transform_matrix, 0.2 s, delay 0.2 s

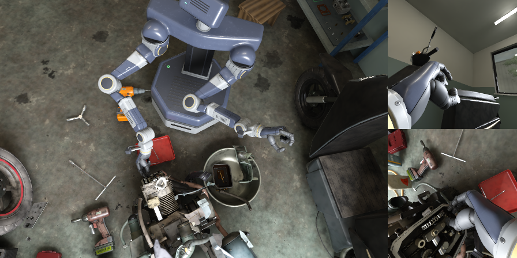R 643 -96 291, 70 58 -43, -3 -58 -82, 16, tips 15 31 125, 24 62 125, 6 62 125, -10 40 66, -22 39 59. L 453 483 677, 66 75 4, 41 -31 -86, 12, tips 18 -28 106, 17 -66 108, 6 -43 74, -10 -40 66, -22 -39 60. Base. Camera 881 62 1641, -38 1 -92, -24 97 11
right matrix: 0.716 -0.026 0.698 0.643 -0.582 -0.575 0.575 -0.096 0.386 -0.818 -0.427 0.291; gripper: 0.016; thumb: 0.015 0.031 0.125; index: 0.024 0.062 0.125; middle: 0.006 0.062 0.125; ring: -0.010 0.040 0.066; little: -0.022 0.039 0.059
left matrix: 0.633 0.405 0.659 0.453 -0.581 -0.315 0.751 0.483 0.512 -0.858 0.036 0.677; gripper: 0.012; thumb: 0.018 -0.028 0.106; index: 0.017 -0.066 0.108; middle: 0.006 -0.043 0.074; ring: -0.010 -0.040 0.066; little: -0.022 -0.039 0.060
base: 0.000 0.000 0.000

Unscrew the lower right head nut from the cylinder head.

right matrix: 0.711 -0.103 0.695 0.643 -0.636 -0.514 0.575 -0.097 0.298 -0.852 -0.431 0.290; index: 0.023 0.063 0.125; little: -0.021 0.040 0.059
left matrix: 0.633 0.405 0.659 0.453 -0.581 -0.315 0.751 0.484 0.512 -0.858 0.036 0.677; gripper: 0.013; thumb: 0.018 -0.027 0.106; index: 0.017 -0.067 0.108; middle: 0.006 -0.044 0.073
